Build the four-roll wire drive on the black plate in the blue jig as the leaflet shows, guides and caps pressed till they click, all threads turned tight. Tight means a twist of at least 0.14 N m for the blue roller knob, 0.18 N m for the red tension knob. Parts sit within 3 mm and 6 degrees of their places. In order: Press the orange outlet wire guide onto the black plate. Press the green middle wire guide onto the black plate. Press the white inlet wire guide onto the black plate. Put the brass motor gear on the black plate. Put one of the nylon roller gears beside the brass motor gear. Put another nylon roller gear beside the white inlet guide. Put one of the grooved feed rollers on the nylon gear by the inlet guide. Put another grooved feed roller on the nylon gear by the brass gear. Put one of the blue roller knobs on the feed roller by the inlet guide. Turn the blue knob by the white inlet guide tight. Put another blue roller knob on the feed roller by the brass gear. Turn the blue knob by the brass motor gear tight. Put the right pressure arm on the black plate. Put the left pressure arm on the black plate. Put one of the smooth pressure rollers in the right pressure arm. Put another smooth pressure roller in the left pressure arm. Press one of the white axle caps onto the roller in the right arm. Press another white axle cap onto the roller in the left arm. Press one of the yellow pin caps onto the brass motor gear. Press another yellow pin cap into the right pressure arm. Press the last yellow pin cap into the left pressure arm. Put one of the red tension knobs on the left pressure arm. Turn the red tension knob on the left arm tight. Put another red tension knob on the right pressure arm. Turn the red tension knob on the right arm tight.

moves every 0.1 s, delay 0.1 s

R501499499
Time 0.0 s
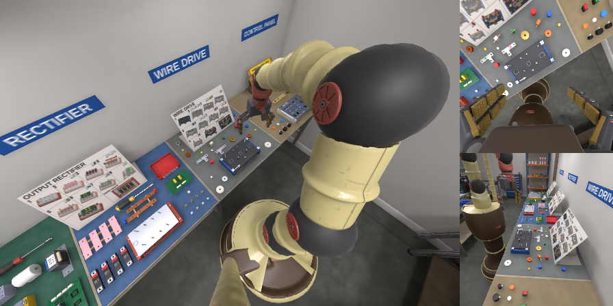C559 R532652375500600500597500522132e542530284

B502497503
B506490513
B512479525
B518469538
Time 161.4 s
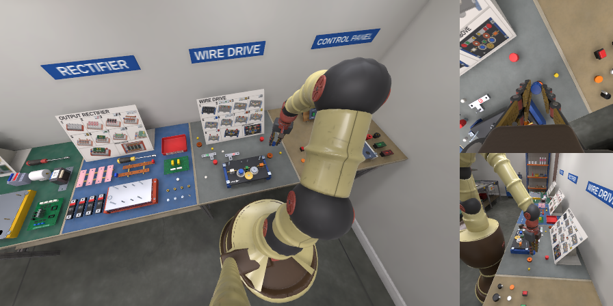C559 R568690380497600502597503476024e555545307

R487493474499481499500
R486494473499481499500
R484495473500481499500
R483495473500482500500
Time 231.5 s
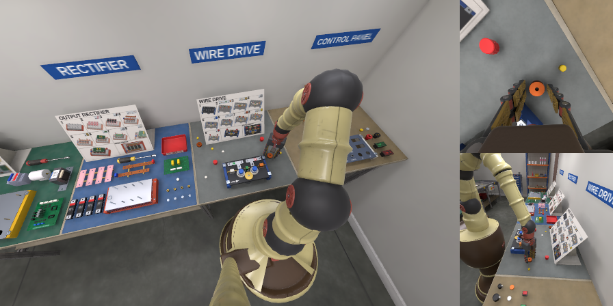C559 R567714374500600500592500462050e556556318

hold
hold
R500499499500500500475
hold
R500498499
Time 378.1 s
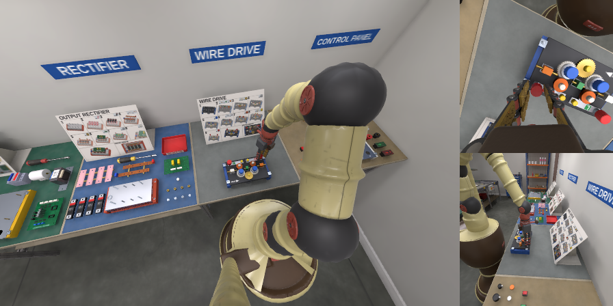C559 R547695361500600500429500430034e545542298

R500499499500447500500
R500499499500447500500
R501499499500447500500
R501499499500448500500
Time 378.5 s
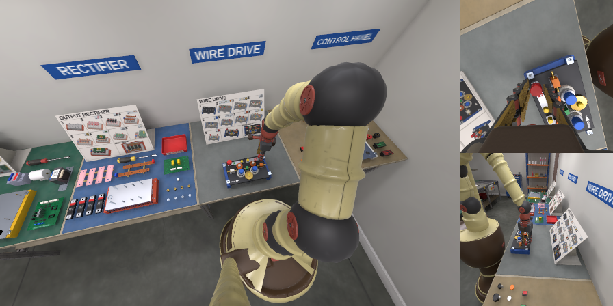C559 R547695361500600500498500400034e545542298

R501498499500448500500
R500498499500447500500
R500498499500447500500
R500499499500447500500
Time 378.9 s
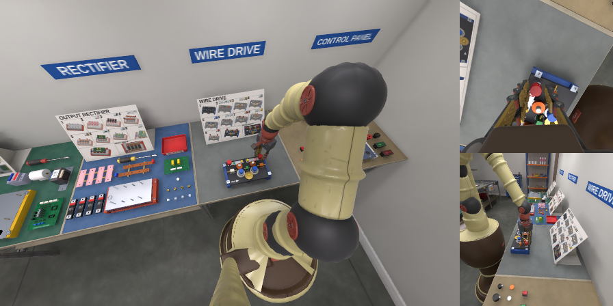C559 R547695361500600500568500427034e545541298

R501499499500447500500
R501499499500447500500
R501499499500447500500
R500499499500447500500
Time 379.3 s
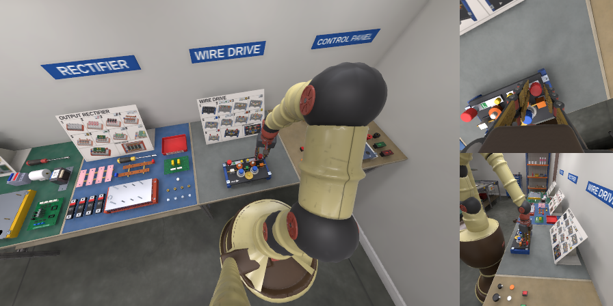C559 R547695361500600500600500495034e546542299

R500498499500447500500
R500498499501448500500
R501498500501448500500
R501499499500447499500
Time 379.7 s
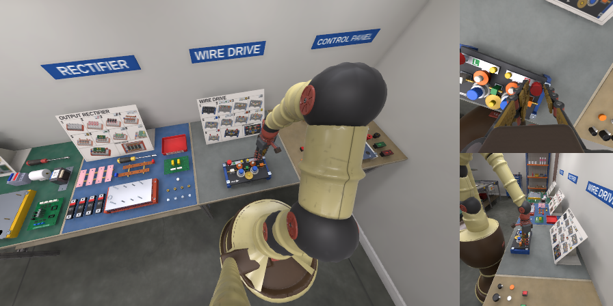C559 R547695361500600500575500566034e546542298

R500499499500447499500
R500499499500447500500
R500498499500447500500
R501498499500447500500
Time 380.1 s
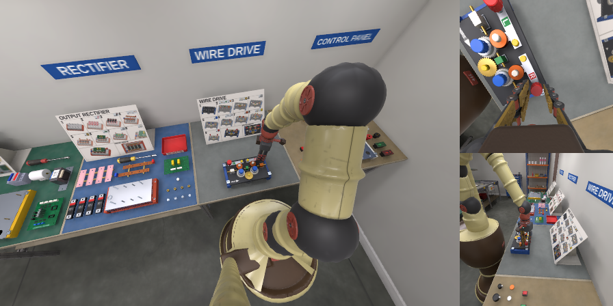C559 R547695361500600500508500600034e545542299

R500499499500447500500
R500499499500448500500
R500499499500448500500
R501498499501450500500
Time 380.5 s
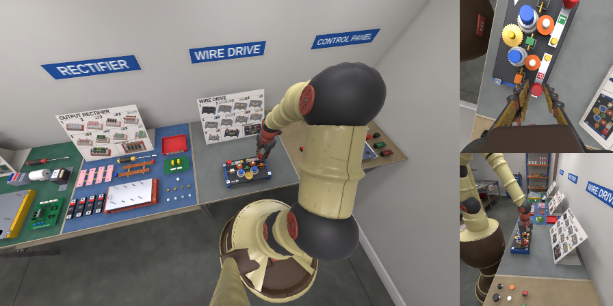C559 R547695361500600500436500577034e545542299

R501498499501458500500
R500498499500470500500
R500499499500485500500
hold
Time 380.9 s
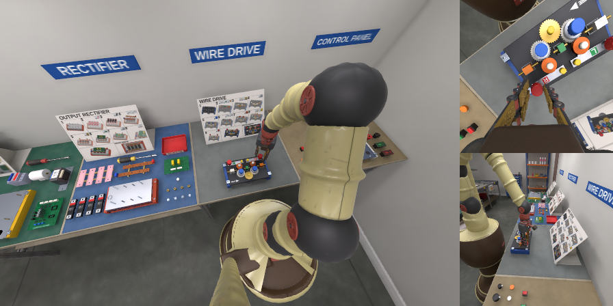C559 R547695361500600501404500527034e545542298

R501499499500500500500
hold
R500498499500500500484
hold
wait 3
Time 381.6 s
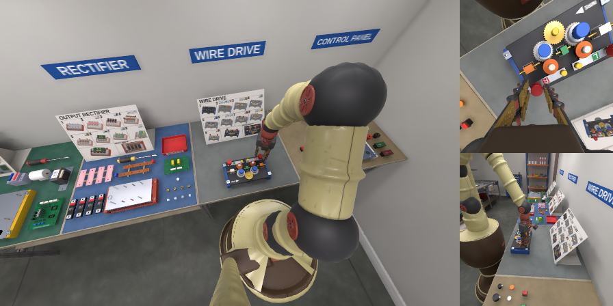C559 R547695361500600500403500523034e545542298

hold
hold
hold
R501499499500505500492
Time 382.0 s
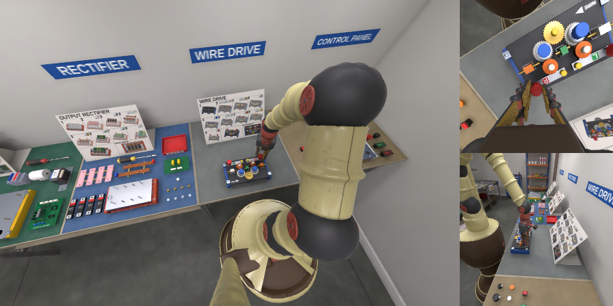C559 R547695361500600500403500523025e545542298

R501499499500517500500
R501499499500530500500
R501499499500542501500
R501499499500549501500
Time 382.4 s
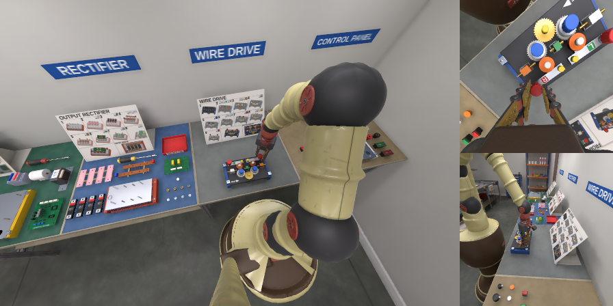C559 R547695361501600500411500545025e545542298

R501499499500552500500
R502499499500553501500
R502499498500553501500
R502499498500553500500
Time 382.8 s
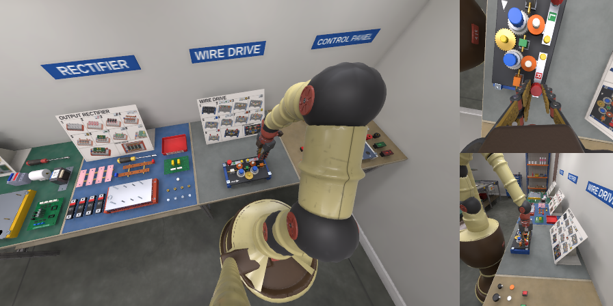C559 R547695361500600500464500593025e546542299

R501499498500553500500
R501499498500553500500
R501499498500553500500
R501499498500553500500
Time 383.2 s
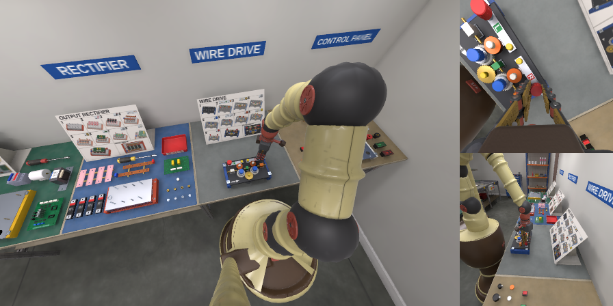C559 R547695361500600500540500592025e546542298

R501499498500553500500
R501499498500553500500
R501499498500553500500
R501499498500552500500
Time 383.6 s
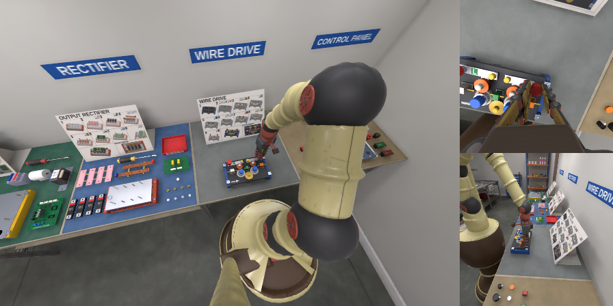C559 R547695361500600500592500538025e545542298

R501499498500552500500
R501499498500553500500
R501499498500553500500
R501499498500553500500
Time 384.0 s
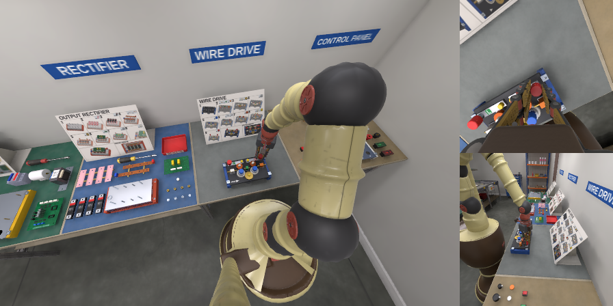C559 R547695361500600500593500463025e546542299

R501499498500553500500
R501499498500553500500
R501499498500553500500
R501499498500553500500
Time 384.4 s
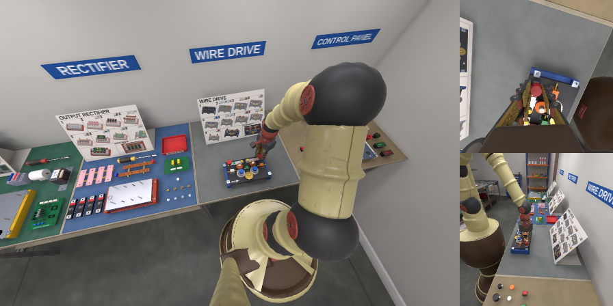C559 R547695361500600500541500409025e546542299

R501499498500553500500
R501499499500553500500
R501499499500553500500
R501499499500553500500
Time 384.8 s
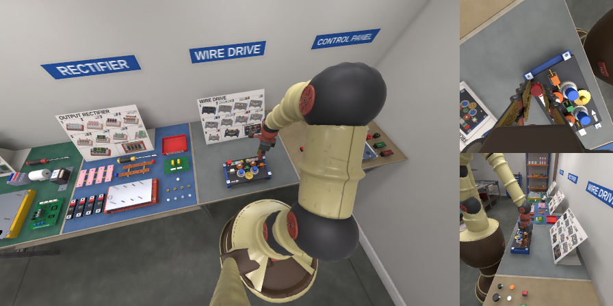C559 R547696361500600500465500406025e546542299

R501499499500552500500
R501499499500549500500
R501499499500542500500
R501499499500530500500
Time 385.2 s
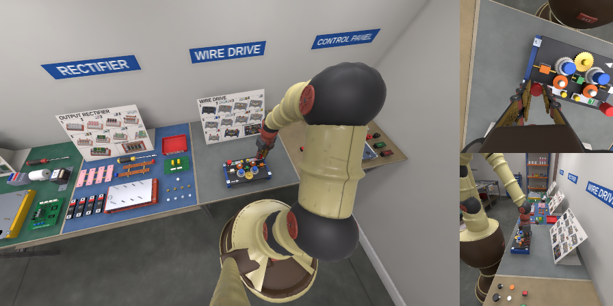C559 R547696361500600500411500455025e546542299

R501499499500515500500
hold
hold
R501499499500500500510
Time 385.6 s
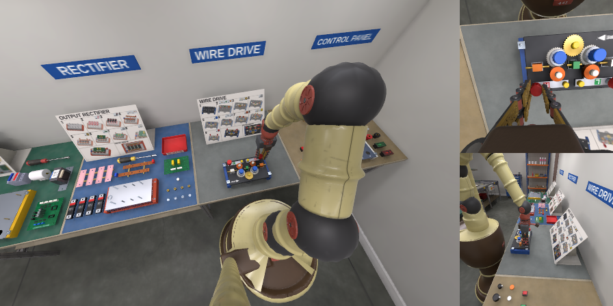C559 R547696361500600500402500482025e546542299

R501499499500500500509
hold
hold
hold
hold
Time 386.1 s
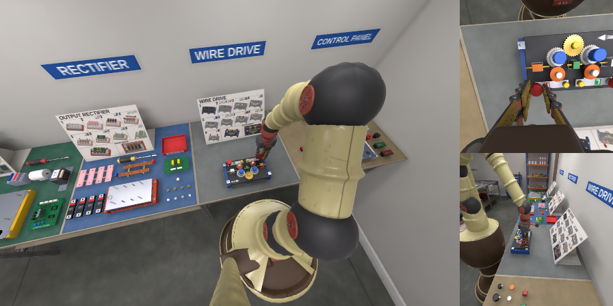C559 R547696361500600500402500482030e545542299

R501498499501499500500
R500498499501489500500
R500498499500477500500
R500499499500463500500
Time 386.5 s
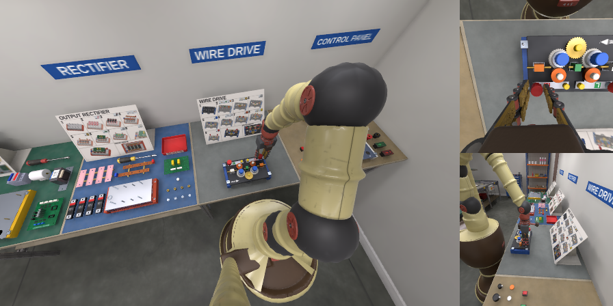C559 R547696361500600501404500471034e545542298

R501499499500453500500
R501499499500449500500
R500498499500448500500
R500498499500447500500
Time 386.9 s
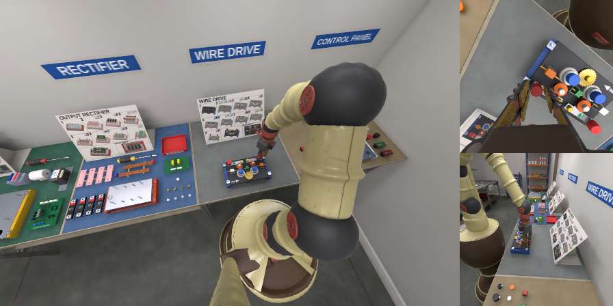C559 R547696361500600500443500418034e545542299

R500498499500447500500
R501499499500447500500
R501499499500447500500
R501499499500447500500
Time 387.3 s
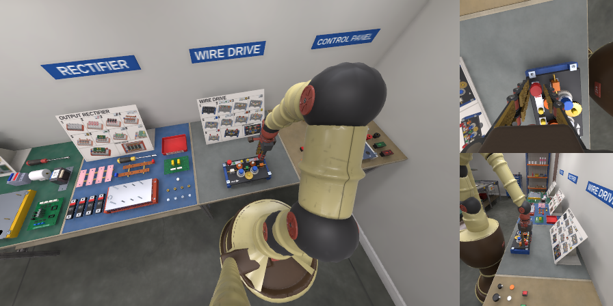C559 R547696361500600500517500401034e545542299

R500498499500448500500
R500498499500448500500
R500499499500447500500
R501499499500447500500
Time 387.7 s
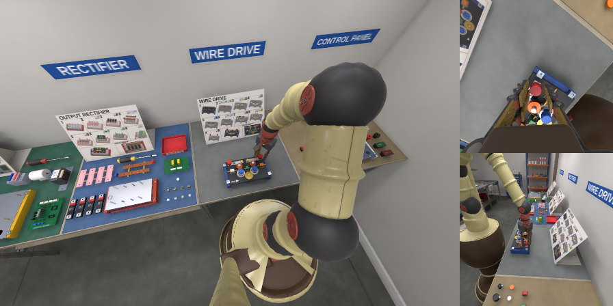C559 R547695361500600500580500441034e545542299

R501499500501447500500
R500498500501447500500
R500498499500447500500
R500498499500448499500
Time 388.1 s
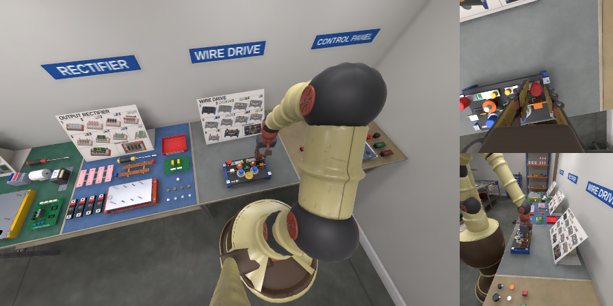C559 R547696361500600500599500514034e545542299

R501499499500448500500
R501499499500447500500
R501499499500447500500
R500499499500447500500
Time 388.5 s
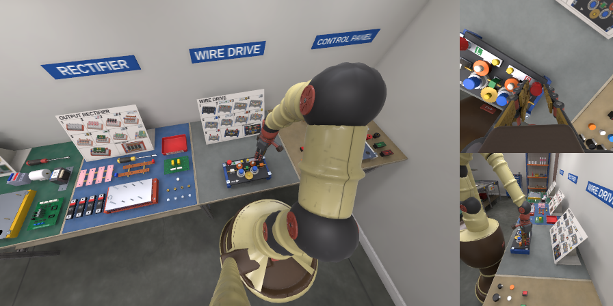C559 R547696361500600500562500579034e546542299

R500499499500447500500
R500498499501447500500
R500498499501448500500
R500498499500448500500
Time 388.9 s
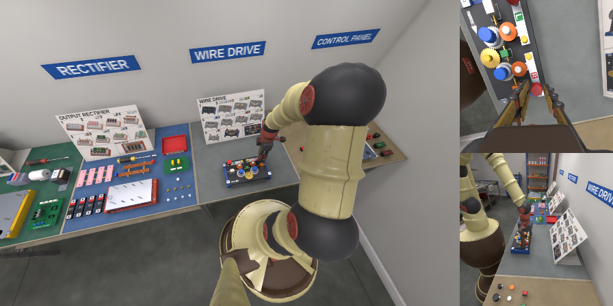C559 R547696361500600500489500599034e545542299

R501499499500447500500
R501499500500447500500
R500499499500448500500
R500498499501454500500
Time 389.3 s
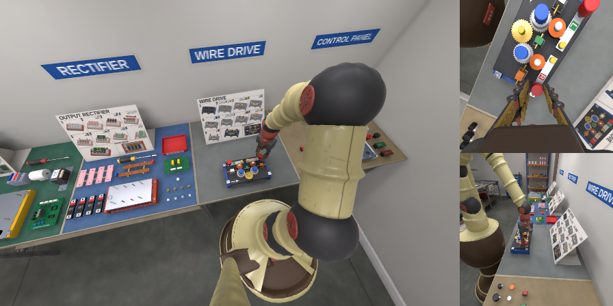C559 R547696361500600500423500564034e545542299

R500498499501463500500
R501498499500478500500
R501499499500491500500
hold
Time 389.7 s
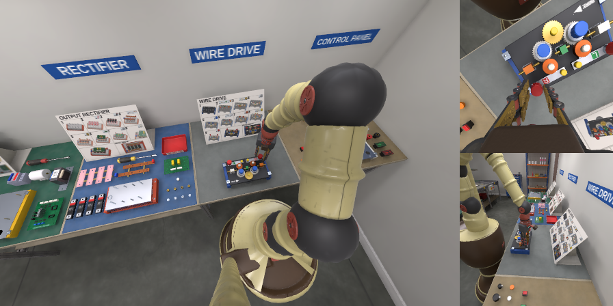C559 R547695361500600500403500524034e545542299

hold
R500498499500501500484
hold
R500498499500500500500
hold
